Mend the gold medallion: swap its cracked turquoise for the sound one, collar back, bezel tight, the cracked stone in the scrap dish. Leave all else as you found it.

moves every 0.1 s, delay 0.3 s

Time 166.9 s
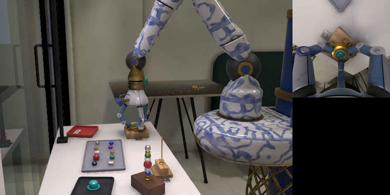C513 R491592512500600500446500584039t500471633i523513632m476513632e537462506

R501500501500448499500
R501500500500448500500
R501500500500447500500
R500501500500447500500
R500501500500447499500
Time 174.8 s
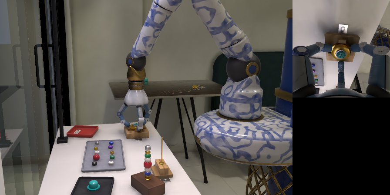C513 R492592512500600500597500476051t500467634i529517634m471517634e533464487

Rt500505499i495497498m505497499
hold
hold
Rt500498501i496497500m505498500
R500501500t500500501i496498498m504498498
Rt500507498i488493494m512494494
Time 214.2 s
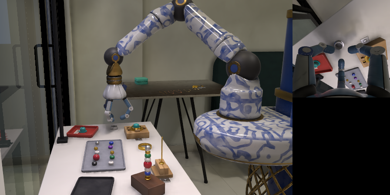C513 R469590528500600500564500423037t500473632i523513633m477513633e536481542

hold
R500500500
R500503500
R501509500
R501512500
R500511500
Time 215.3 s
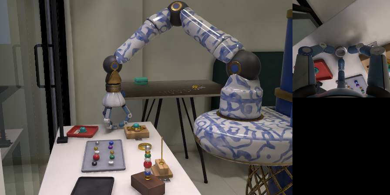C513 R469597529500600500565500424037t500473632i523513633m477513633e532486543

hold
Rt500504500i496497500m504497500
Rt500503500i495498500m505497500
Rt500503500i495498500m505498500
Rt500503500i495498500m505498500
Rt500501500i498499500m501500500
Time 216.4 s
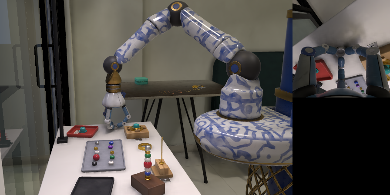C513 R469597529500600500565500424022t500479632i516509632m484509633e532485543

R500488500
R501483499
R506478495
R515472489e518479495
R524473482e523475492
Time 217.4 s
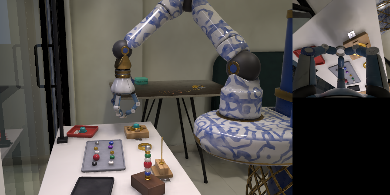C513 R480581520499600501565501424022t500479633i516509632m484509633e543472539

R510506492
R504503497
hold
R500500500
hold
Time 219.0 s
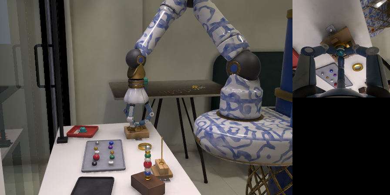C513 R492590511500600500565500424022t500479633i516509632m485508633e544469534

hold
hold
Ri495496498m505496497
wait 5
Ri495497497m505497497
Rt500502499i498499499m502499499
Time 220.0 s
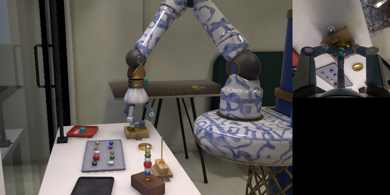C513 R492590511500600500565500424022t500479633i516508633m484508633e544468534

Rt500499500i501500500m500501500
Ri501501500m499501500
Rt500497500i502501500m498501500
Rt500497500i503502500m497502500
Rt500495500i505503500m495503500
Rt500491500i509506500m491506500
Rt500490503i510507502m489507502
Rt500494502m492506502
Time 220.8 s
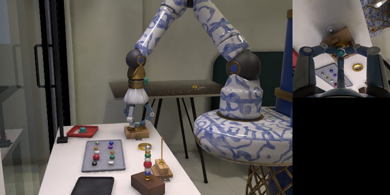C513 R492590511500600500565500424027t500476633i518510633m482509632e543469534

hold
hold
hold
R500497500
R500492499
R502489496
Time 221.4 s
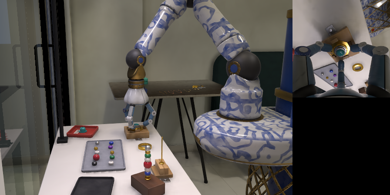C513 R492590511500600500565500424050t500467635i528517635m471516634e543469534

R503487490
R506489477
R509493465
R510499456
R511504454
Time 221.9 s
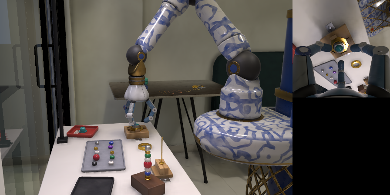C513 R492585509500600500565500424050t500467635i529517635m471516634e546466532

R511510457499501500500
R510515462
R507517474e481508488
R503515486e485508494
R502510495e491505498
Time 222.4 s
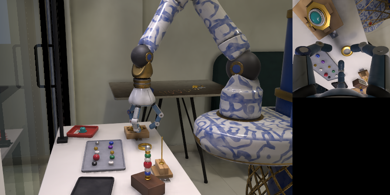C513 R498586487500600500564500423050t500467635i529517635m471516634e541463520

hold
hold
hold
hold
R500504501
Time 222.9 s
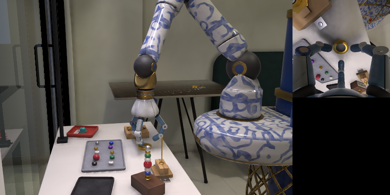C513 R500592479500600500564500423050t500467635i529517635m471516634e535466517

R500509502
R500511501
R500511500
R500509500
R500507501
hold
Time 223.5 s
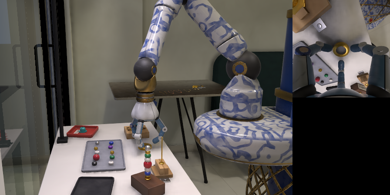C513 R500596480500600500564500423050t500467635i529517635m471516634e532468516

hold
R500500500
hold
Rt500504498i498499498m502499498
Rt500506498i496498498m504498498
hold
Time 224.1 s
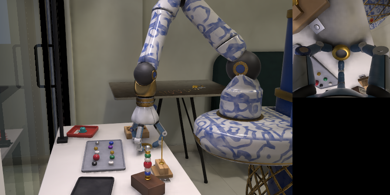C513 R500599480500600500564500423050t500467635i529517635m471516634e530469516

Rt500502499i497498499m503498499
Rt500496501i499499500m501500500
Rt500499500i495497498m504497498
Rt500503499i491495496m509495496
Rt500507497i488494494m512493494
R500499500i490495494
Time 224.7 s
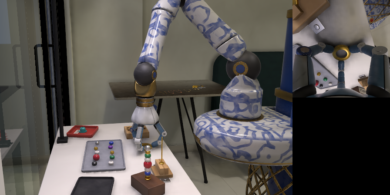C513 R500599480500600500564500423043t500471633i526515633m474515633e530469516

R500495500t500509496i489494495m512494495
R500490500500499500500
R500482501500497500500
R499476505500492500500
R496469515500483500500
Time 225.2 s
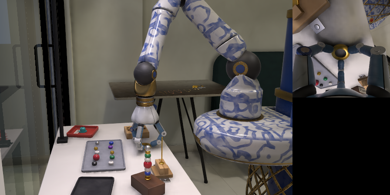C513 R500598480500600500564500423039t500470633i523513632m476513632e531469516

R493466527500474500500
R490471539500469500500
R487479547500467499500e523507539
R486489549500467499500e516514540
R488498547500468500500e510517536
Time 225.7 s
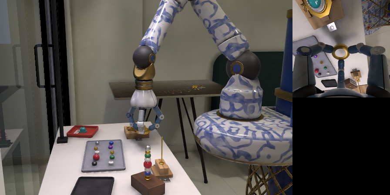C513 R498584486500600500581500441039t500471633i523513632m477513632e543463523

R491505535500475500500e504516527
R494508521501483500500e500513517
R497505510501491500500e499507507
Re500501502
R500500500
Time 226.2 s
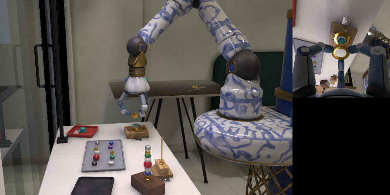C513 R492579510500600499600500494039t500471633i523513632m477513632e551470542

hold
R500501500
R501506499
R501513498i489493494m511493494
R501517498
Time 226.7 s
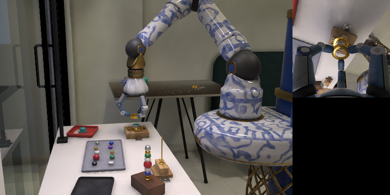C513 R491580512500600500600500502039t500471633i523513632m477513632e550471544

R501518499
R500515500
R500511500
R500508500
R501509500500501500500
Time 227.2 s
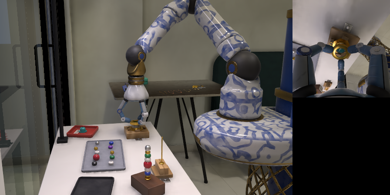C513 R492587512500600500600500502039t500471633i523512632m477513632e546474544

R501508500500506500500
R501506500500512500500
R501505500500521500500
R500505500500530499500
R500505500500541499500
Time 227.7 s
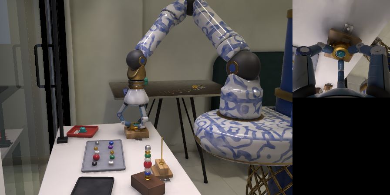C513 R492590512499600500600501496040t500471632i523513631m476513632e545474543

R500504499500550500500i487495495
R499504500500554500500
R499503499500555500500t500509496i486496493m509493497e495492483
R499502500500556500500
R499502500500556500500
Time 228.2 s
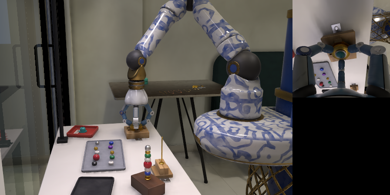C513 R492591512500600500580500440040t500470632i525511632m478514631e543471537

R499502500500556500500
R499502500500555499500
R499502500500555499500
R499502500500556499500
R499502501500556500500
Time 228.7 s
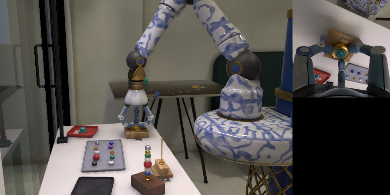C513 R491591512499600500490500401039t500470632i524512632m477514631e542466527

R500502501500555500500i486495493m509492497
R500502501500555500500e496498487
R500502501500556499500
R500502501500556500500
R500502501500556500500
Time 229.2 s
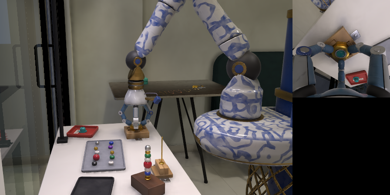C513 R491591512499600500410499457039t500470633i524512632m477513631e540463517

R501502501499555500500
R501502501499555500500
R501502501500555500500
R501502500500555501500
R501502500500556501500
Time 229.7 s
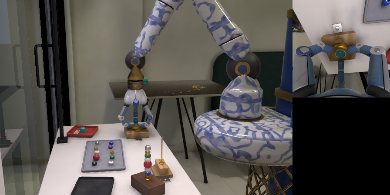C513 R491591512500600501417500555039t500470633i523512632m476513632e538462509

R502502500499556501500
R501502500499555501500
R501502499500555501500e497501489
R501502499500556500500i487494492m509493497
R501502499500556500500
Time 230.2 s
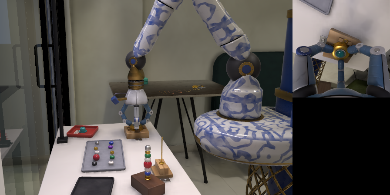C513 R492591513500600500504500600039t500470633i523512632m476513632e537462501

R501502499500555501500
R500502499500555501500
R500502499500556501500
R499502498501554500500
R499502498501544500500
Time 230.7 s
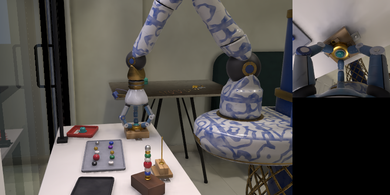C513 R492591512500600500587500549039t500470633i523513632m476513632e535462494

R499502499501532500500e497505484
R499501499500518501500
hold
hold
hold
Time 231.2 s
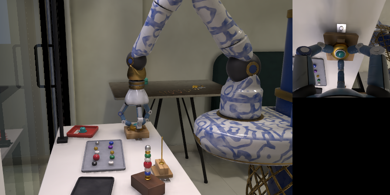C513 R492591512500600500594500466039t500470633i522513632m476513632e534464485

Rt500505497i494496496m505496499
Rt500499500i499500500m501500500
Ri501500500m499500500
Rt500498500i501501500m498501500
Rt500497500i502501500m497501500
Rt500496501i503502500m496502501
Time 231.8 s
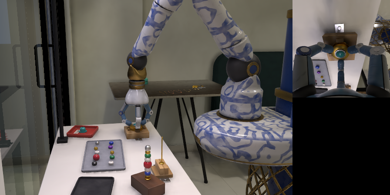C513 R492591512499600500592500461039t500470633i523513632m476513632e534464484

R500501500t500497502i506504503m496503503
Ri506504503
Rt500500501i504502502
hold
R500499500500496499500
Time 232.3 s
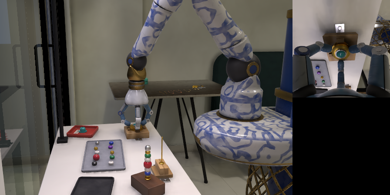C513 R492591512499600500592500461047t500466633i526515633m472515633e534464484

R500497500500489499500
R500497501500475500500
R500498501500459500500i499500500
R500499500500448500500
R500499500500445500500
